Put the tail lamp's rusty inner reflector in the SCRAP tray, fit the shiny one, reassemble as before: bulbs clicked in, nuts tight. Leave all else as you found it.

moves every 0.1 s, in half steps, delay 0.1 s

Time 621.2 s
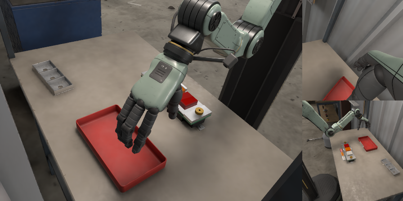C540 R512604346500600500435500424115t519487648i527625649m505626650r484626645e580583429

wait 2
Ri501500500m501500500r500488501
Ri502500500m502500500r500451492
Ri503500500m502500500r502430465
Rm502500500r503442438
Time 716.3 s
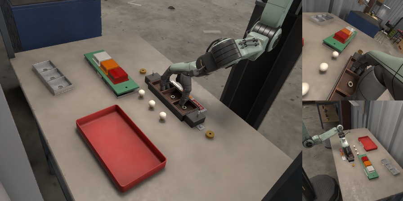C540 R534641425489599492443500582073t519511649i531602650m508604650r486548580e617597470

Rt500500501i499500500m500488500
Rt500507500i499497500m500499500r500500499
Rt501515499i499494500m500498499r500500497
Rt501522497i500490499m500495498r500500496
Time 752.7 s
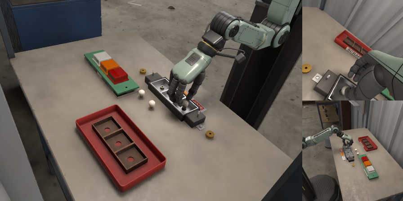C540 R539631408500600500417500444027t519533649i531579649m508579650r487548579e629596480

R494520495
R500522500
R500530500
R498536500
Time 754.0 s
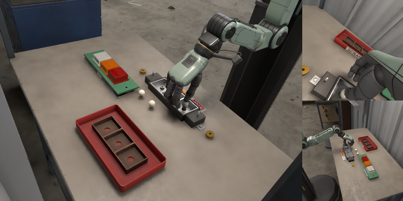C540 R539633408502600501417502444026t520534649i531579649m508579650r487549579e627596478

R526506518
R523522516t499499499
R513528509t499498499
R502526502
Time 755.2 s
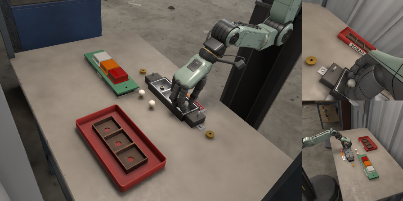C540 R543638411500600500417500443019t519537649i531576650m508574650r487549579e633595483

Rt500499500i500496500m500495500
Rt500501499i500501500m500499499
Rt501508498i499498499m500496498r500500499
Rt501516496i499495498m500494497r500500496
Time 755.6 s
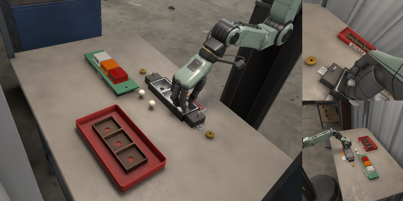C540 R543638411500600500417500443016t519537649i531573650m508573650r487549579e633595483

Rt501512497i499496499m500495498
R500498500t501512497i499495499m500494498r500500496
R498496498t501513496r500500497
Rt501514496i499494498m500493497r500500497
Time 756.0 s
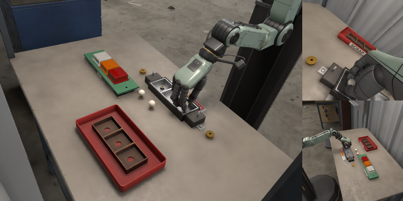C540 R543638411500600500417500443014t520539649i531572650m508573650r487549574e633595483

Rt501516495i499494498m500492497r500501497
Rt501518495i499493498m499491497r500501497
Rt502519494i499492497m499491496r500501497
Rt501515496i499494498m499493497
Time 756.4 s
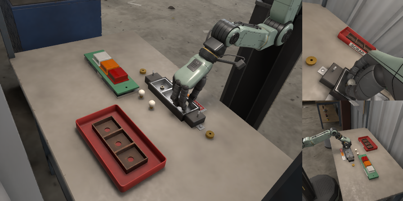C540 R543638411500600500417500444013t520539649i531571650m508572650r487550570e633595483

Rt500505499i499498500m500498499r500500501
Rt500499500i500501500m501501500
Ri500501500m501501500
R500498500i500502500m501501500
Rt500500499i500502500m500501500
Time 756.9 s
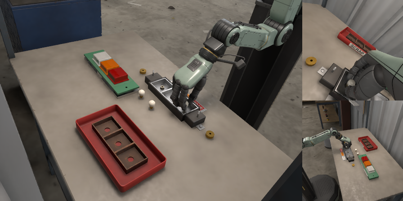C540 R543638411500600500417500443017t519536649i531572650m509573650r487550571e633595483

Rt500498500i500504500m500503500
Rt500495499i500506500m500507499r500499503
Rm500506499r500499505
Rt500498500m500503500r500499506
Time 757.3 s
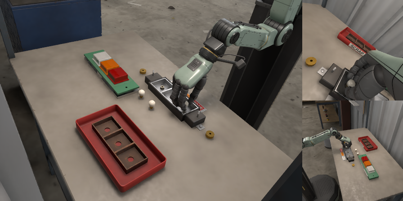C540 R543638411500600500417500443025t519533649i531577650m509578650r487549573e633595483

R500498500r500500505
R500488500i500501500
R496474502r500500502
R474466502
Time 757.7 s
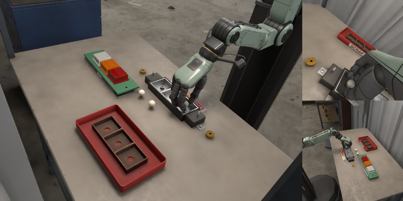C540 R543637411500600500417500444028t519532649i531579650m509580650r487549579e633595483

R446464501
R416476500
R400492499
R401506501
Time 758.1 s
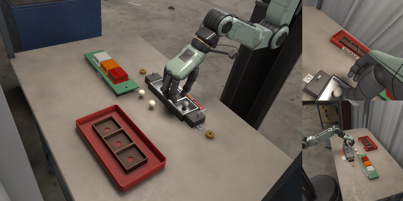C540 R529630411500600500418500443028t519532649i531580650m509580650r487548580e620597473

R415512502
R450520501500500502500
R480524500
R498516500
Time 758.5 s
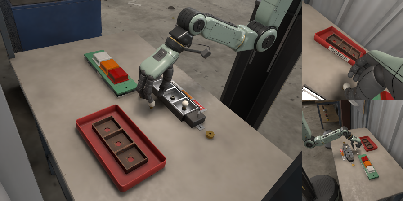C540 R514633411501600500418501443028t519532649i531580650m509580650r487548580e611596469

R502504500
hold
hold
R502512500t500499500i500502500m500502500
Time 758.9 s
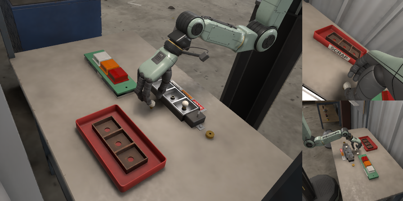C540 R514634411500600500418500443028t519532649i531580650m509580650r487548580e612596469

R502522500t500498500
R502526500
R500524500
R500514500
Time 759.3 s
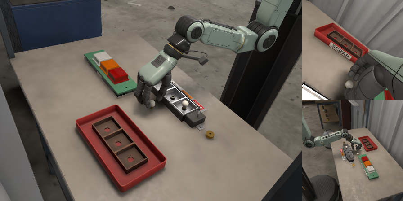C540 R514639411500600500418500443032t519530649i531582650m509582650r487548580e613596470

R500504500
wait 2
Rt501505500i500497500m500496500
Rt501508500i500493500m500493500
Rt500511500i500490500m500490500
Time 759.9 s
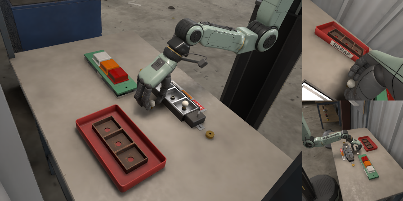C540 R514640411500600500418500443028t519533649i531580650m509580650r487548580e613596470

Rt500505500i500495500m500494500
Rt500499500i500495500m499499500
Rt500504499i500499500m499497499
Rt501509497i499497499m499495498r500500497
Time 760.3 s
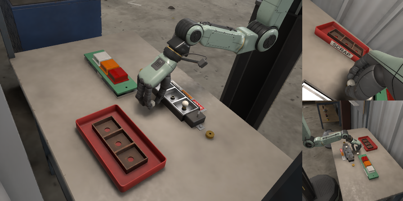C540 R514640411500600500418500443017t520537649i531572650m508574651r487548580e613596470

Rt501514496i499496498m500494497r500500496
R500494500i499495498m500494497
R500484500t500508498i499496499m500494498r500500497
R500470500r500500497
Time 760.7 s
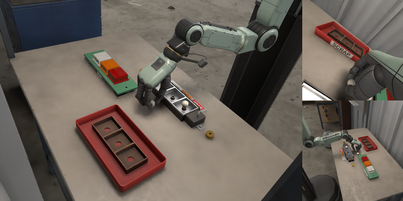C540 R514640411500600500418500443014t520540648i531572649m508574650r487548576e613596470

R502454500r500500497
R515452511r500501497
R542466528t500509498r500501497
R564482542
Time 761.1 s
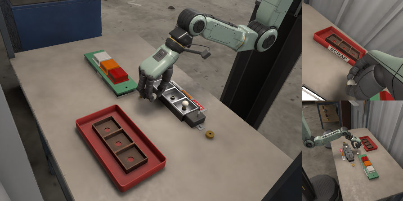C540 R517630413499600500418499443014t520539649i530572650m508574650r487549572e616597471

R574492549t500511497r500501497
R568506546t500512496i500495498m500493497
R551522535r500501498
R530530519r500502499
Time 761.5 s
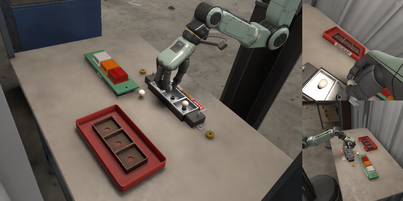C540 R532630423499600500418499443014t520540648i531571649m508574650r487550569e631596478

R511528507t499510497i499497499m500494497
R502520502t499508498i499498500m500495498r500501499
hold
Ri499497499
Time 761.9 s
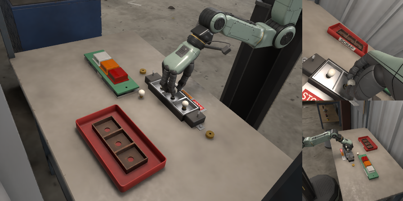C540 R534635425500600500418500443014t520539648i531571650m509574650r487552568e634596479

hold
hold
R498504500
R498508498
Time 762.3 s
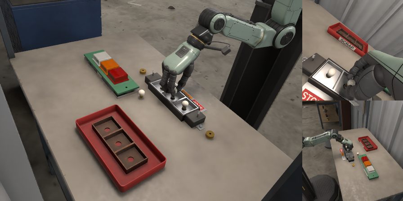C540 R534635425500600500418500443014t519539648i530571649m509574650r487552567e634596479

R498510498
R500510500
hold
R500502500
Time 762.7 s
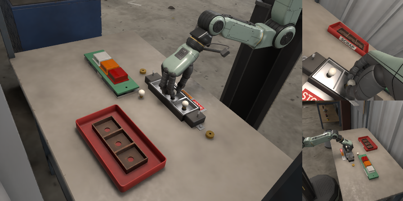C540 R534637424500600500418500443014t519539648i530571649m509574650r487552567e634596479

hold
hold
Rt500504499i500499500m500497499
Rt500501500i500500501m500499500
Rt500499500i500501500m500501500
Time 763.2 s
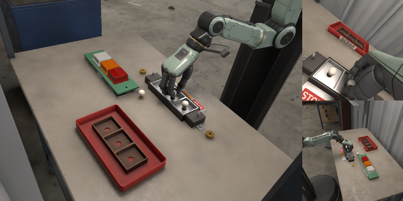C540 R534637424500600500418500443015t519539649i531571650m509574650r487552567e634596479

hold
Rt500499499i500501499m500501499
Rt500499500i500502500m500502500
Rt500495500i500505500m500505500r500500501
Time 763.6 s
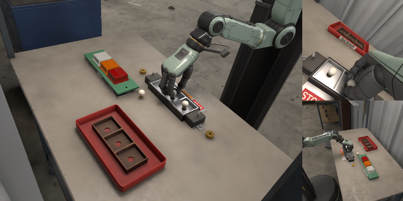C540 R534637424500600500418500443018t519537648i531573649m509575650r487552567e634596479

Ri500506500r500498505
Rt500497500r500498506
Rr500499506
R500494500r500499506
